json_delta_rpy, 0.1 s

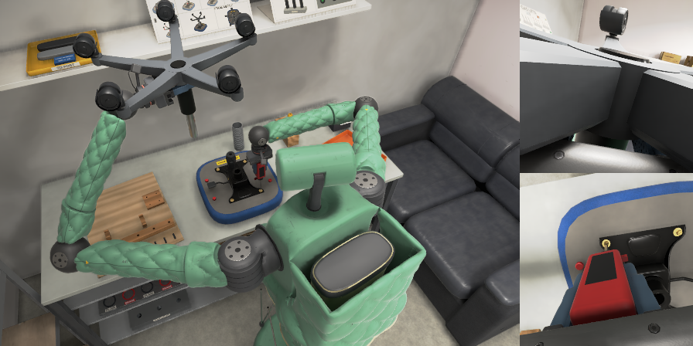R 592 -133 1008, 0 0 -100, 10 100 0, 42. L 531 146 1632, -4 -100 7, -100 4 0, 49. Base. Camera -407 455 2251, 58 -34 -74, -53 -85 -3

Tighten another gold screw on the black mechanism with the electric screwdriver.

{"right": {"position": {"x": -0.2, "y": 0.1, "z": 3.3}, "rotation": {"roll": 0.0, "pitch": 0.2, "yaw": 0.4}, "grip": 0.29}, "left": {"grip": 0.36}}
